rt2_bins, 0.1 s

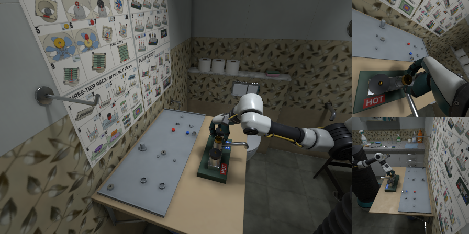R 489 -371 133, -1 0 -100, 66 -75 0, 36, tips 15 21 125, 24 72 125, 6 73 126, -10 40 66, -21 39 60. Base. Camera 603 241 638, 10 -83 -55, -100 -9 -3

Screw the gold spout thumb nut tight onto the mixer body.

0 128 128 128 128 128 166 159 128 128 128 128 128 128 128 128 128 128 128 128 128 128 128 128 128 128
